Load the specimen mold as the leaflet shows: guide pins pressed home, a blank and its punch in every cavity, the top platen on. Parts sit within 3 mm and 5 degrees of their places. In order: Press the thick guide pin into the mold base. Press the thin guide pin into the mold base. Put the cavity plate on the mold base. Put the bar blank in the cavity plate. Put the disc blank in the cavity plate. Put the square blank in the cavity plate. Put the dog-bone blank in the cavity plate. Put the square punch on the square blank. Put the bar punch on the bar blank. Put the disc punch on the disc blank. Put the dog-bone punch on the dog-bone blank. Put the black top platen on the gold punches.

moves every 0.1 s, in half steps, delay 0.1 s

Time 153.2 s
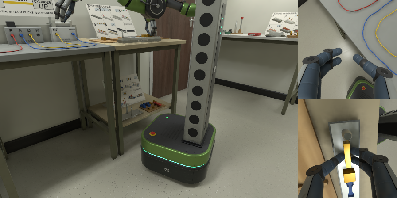C523 R502516610507600493564490424012t500486645i512515647m488514647e593476587 L405494468451587489498512599024t500521645i512480646m488480646e504480488

Rt500494500i500504500
Rm500503500
hold
hold
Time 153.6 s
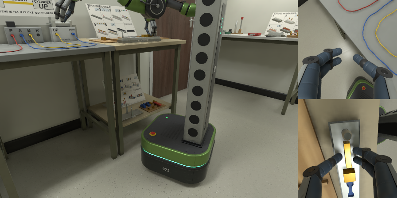C523 R502516610507600493564490424023t500480645i512520647m488520647e593476587 L405494468451587489498512599024t500521645i512480646m488480646e504480488

hold
Rt500499500
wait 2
R502480502t500491500i500509500m500509500
R503456504500502500500t500490500i500511500m500511500
R501428518501508504500
R501414538503516506500
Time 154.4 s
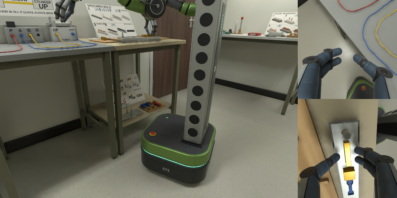C523 R502512610507600493563490423039t500471645i512527647m488527647e592477587 L405494468451587489498512599024t500521645i512480646m488480646e504480488

R498420569506528509500
R497436594508538511500
R496458614510546508500
R496478625509552504500
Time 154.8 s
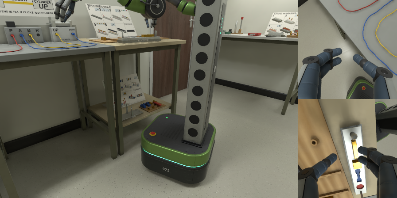C523 R501501619502600495553495416045t500469645i512531647m488531647e586478585 L405494468451587489498512599024t500521645i512480646m488480646e504480488

R495492631506556501500
R495500631504556499500
R493510631502554498500
R495526627500550498500
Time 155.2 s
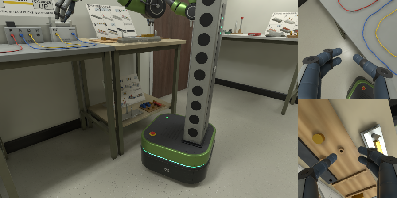C523 R500498643499600498522498402045t500469645i512531647m488531647e569481588 L405494468451587489498512599024t500521645i512480646m488480646e504480488

R495550609500544498500
R497570586500536498500
R500574555502524500500
R501566530
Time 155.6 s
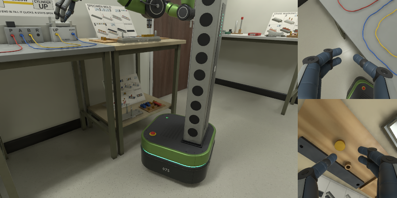C523 R499505659500600497500497400045t500469645i512531647m488531647e562481593 L405494468451587489498512599024t500521645i512480646m488480646e504480488

R502544512
hold
hold
hold
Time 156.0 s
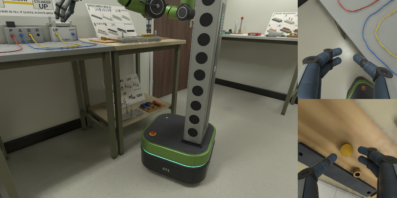C523 R499513662499600498494498400045t500469645i512531647m488531647e562481593 L405494468451587489498512599024t500521645i512480646m488480646e504480488

hold
R500510500
R502520502500498498500
R502530502
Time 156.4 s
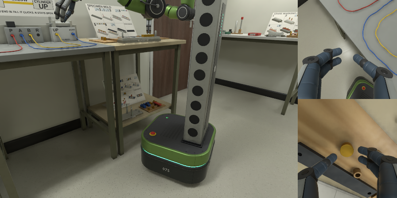C523 R499514663499600498494498400045t500469645i512531647m488531647e562481593 L405494468451587489498512599024t500521645i512480646m488480646e504480488

R502532502
R502530500
R502526500
hold
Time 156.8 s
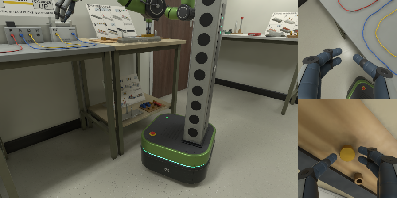C523 R499520663501600498495498400045t500469645i512531647m488531647e563481592 L405494468451587489498512599024t500521645i512480646m488480646e504480488

R502508500
hold
hold
hold
Rt500504500i500496500m500495500
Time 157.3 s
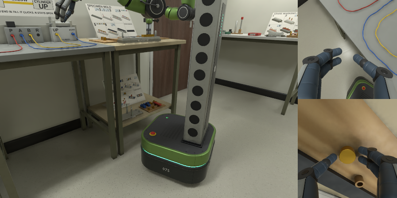C523 R499521663500600498495498400045t500469645i512531647m488531647e563481592 L405494468451587489498512599024t500521645i512480646m488480646e504480488

Ri500495500
Rt500504500i500495500m500495500
Rt500504500i500495500m500495500
Rt500504500i500495500m500495500
Rt500504500i500495500m500495500
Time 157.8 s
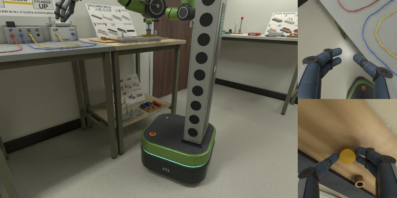C523 R499521663500600498495498400035t500473645i512526647m488525647e563481592 L405494468451587489498512599024t500521645i512480646m488480646e504480488

Rt500499500i500495500m500495500
Ri500495500m500499500
Rt500504499i500497499m500496499
Rt500514496i500493497m500491497
Rt500521493i500488496m500486495
Rt500516495i500491497m500489496
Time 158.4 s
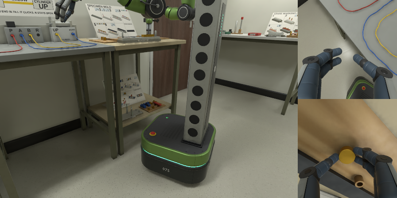C523 R499521663500600498495498400028t500476645i512521646m488521647e563481592 L405494468451587489498512599024t500521645i512480646m488480646e504480488

Ri500490497m500488496
R502494500
R502488500
R502480500t500515495i500489496m500487496
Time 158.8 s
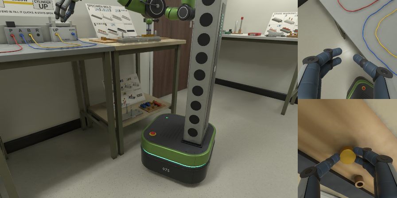C523 R499521663500600498495498400027t500477645i512521646m488521647e563481592 L405494468451587489498512599024t500521645i512480646m488480646e504480488

R502474500
R502472500i500488496
R502470500t500517494i500487496m500486495
R502478500t500519493i500486495m500484494
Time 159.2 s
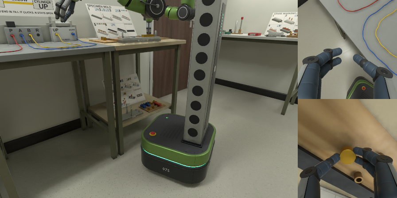C523 R499517663500600498495498400027t500477645i512520646m488521647e563481592 L405494468451587489498512599024t500521645i512480646m488480646e504480488

Rt500520492i500485495m500483494
hold
R502496500
hold
hold
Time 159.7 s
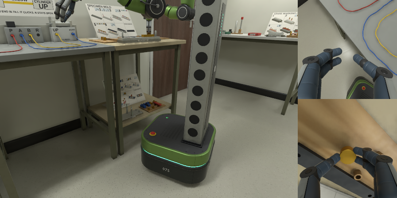C523 R499515663500600498495498400026t500477644i512520646m488521646e562481593 L405494468451587489498512599024t500521645i512480646m488480646e504480488

R499474494502498502500
R495452483505496505500
R483436452515488516500
R473438419525478526500
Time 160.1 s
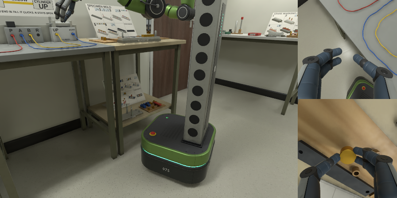C523 R498510660497600501498501400026t500477644i512520646m488521646e564481592 L405494468451587489498512599024t500521645i512480646m488480646e504480488

R464454391533470537500
R459472375536462544500 L504498497
R456488368533456547500
R453496364528450544500
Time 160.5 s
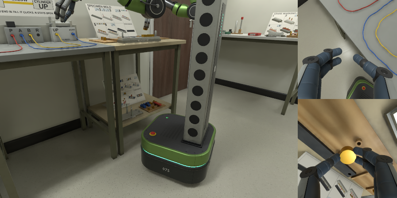C523 R491504644478596517512520403026t500477644i512520646m488521647e578480584 L405494468451587489498512599024t500521645i512480646m488480646e504480488

R449498365519448535500
R447500367513446524500
R445500368506444509500
R445500368501444492500
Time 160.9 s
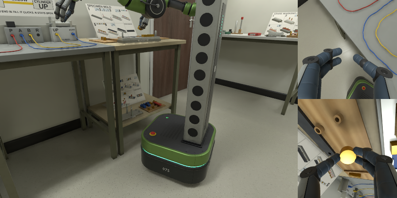C523 R481503620455588516537535414026t500477644i512520646m488521647e598475589 L405494468451587489498512599024t500521645i512480646m488480646e504480488

R443500368495446474500
R441500366494448458500
R439498367494452446500
R437500367495454438500
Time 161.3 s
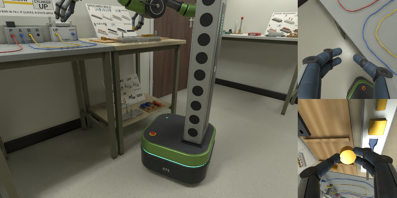C523 R472504598470595503566524428026t500477644i512520646m488521647e583479594 L405494468451587489498512599024t500521645i512480646m488480646e504480488

R442512372499460437500
R449528385500466443500
R465542417501476461500
R481546453
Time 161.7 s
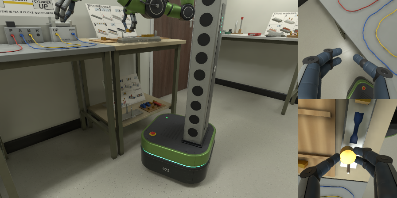C523 R464507580498600500581502442026t500477644i512520646m488521647e561481591 L405494468451587489498512599024t500521645i512480646m488480646e504480488

R496536480499494492500
hold
R502506500
hold
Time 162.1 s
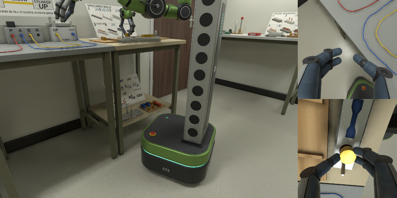C523 R463513576504600500584496445026t500477644i512520646m488521647e555481589 L405494468451587489498512599024t500521645i512480646m488480646e504480488

hold
hold
R501500504
R501502504500500498500
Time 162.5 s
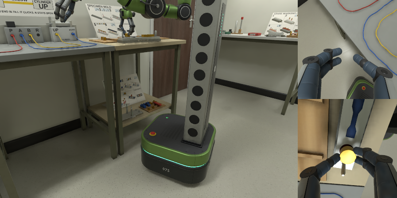C523 R462513576504600500584496446026t500477644i512520646m488521647e555481589 L405494468451587489498512599024t500521645i512480646m488480646e504480488

R501506504
R500506502
R500508502t500519493i500484494m500482493
R502508502
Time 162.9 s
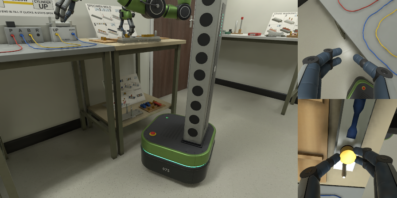C523 R462515577505600500584495446026t500477644i512520646m488521647e555481589 L405494468451587489498512599024t500521645i512480646m488480646e504480488

R504508501
R504506501
hold
hold
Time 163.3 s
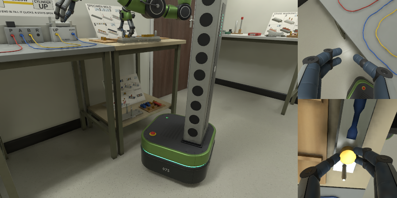C523 R462516577505600500584495445026t500477644i512520646m488521646e555481589 L405494468451587489498512599024t500521645i512480646m488480646e504480488

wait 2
R502500502t500510497i500492497m500491497
Rt500501500i500499500m500499500
Rt500498500i500501500m500501500
Rt500497500i500503500m500503500
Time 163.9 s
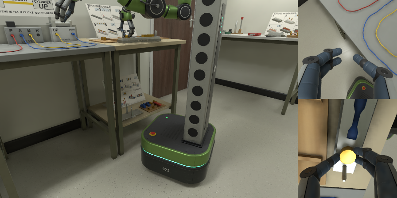C523 R462516577505600500584495446028t500477644i512521646m488522647e555481589 L405494468451587489498512599024t500521645i512480646m488480646e504480488

R502498500t500497500i500504500m500503500
Rt500494500i500508500m500508500
hold
Rt500496501m500505500
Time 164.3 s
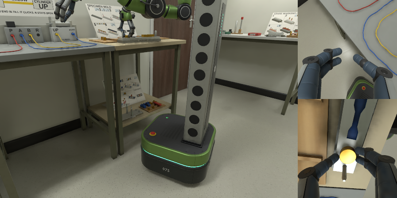C523 R462516577505600500584495446038t500472645i512527647m488527647e555481589 L405494468451587489498512599024t500521645i512480646m488480646e504480488

hold
hold
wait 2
R502476502 L504502524498506500500
R503450504500502502500 L505504550498512498500
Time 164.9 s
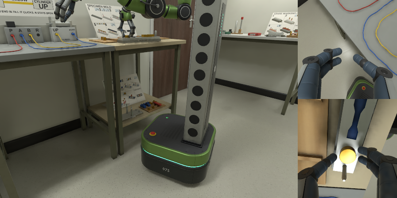C523 R462516577505600500584495446045t500469646i512530647m488531647e555481589 L405494468451587489498512599024t500521645i512480646m488480646e504480489

R506416509502506512500 L507508584496520499500
R511392518502512524500 L509510608495526497500
R521382535500520547500 L513512626495530497500
R528386556502530565500 L514512634497534496500
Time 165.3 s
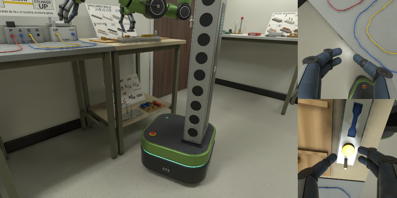C523 R462502578497600501581503442045t500469646i512530647m488531647e557481590 L406496481452587492510514598024t500521645i512480646m488480646e507481491

R539408582503540573500 L514514636500536498500
R545432604507548570500 L515516638500536498500
R548460619506552554500 L513518638500536498500
R546480628504556536500 L511518638502536500500
